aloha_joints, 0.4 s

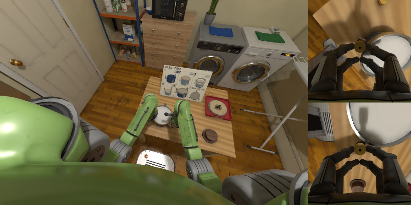R joints -22 -19 42 81 134 130 150, 401 -63 870, 0 1 -100, 100 9 0, 24, tips 18 -19 147, 18 22 147, -18 6 143, -18 -8 143. L joints -14 -26 46 82 45 -128 -150, 396 120 871, 1 1 -100, 87 -50 0, 24, tips 19 21 147, 18 -19 146, -18 -8 143, -18 7 143. Torso joints 801. Base. Camera 97 18 1632, 49 13 -86, 26 -97 0
[-0.247, -0.460, 0.812, 1.439, 0.789, -2.234, -2.620, 0.19, 0.019, 0.021, 0.147, 0.018, -0.019, 0.146, -0.018, -0.008, 0.143, -0.018, 0.007, 0.143, -0.392, -0.336, 0.726, 1.411, 2.333, 2.262, 2.627, 0.19, 0.018, -0.019, 0.147, 0.018, 0.022, 0.147, -0.018, 0.006, 0.143, -0.018, -0.008, 0.143, 0.801, 0.000, 0.000, 0.000]

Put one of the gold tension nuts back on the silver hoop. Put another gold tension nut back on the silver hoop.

[-0.243, -0.462, 0.909, 1.312, 0.765, -2.193, -1.931, 0.29, 0.019, 0.028, 0.147, 0.018, -0.025, 0.146, -0.018, -0.022, 0.146, -0.018, 0.021, 0.146, -0.397, -0.326, 0.797, 1.306, 2.353, 2.228, 1.927, 0.30, 0.018, -0.026, 0.147, 0.018, 0.027, 0.147, -0.018, 0.021, 0.146, -0.018, -0.022, 0.146, 0.801, 0.000, 0.000, 0.000]
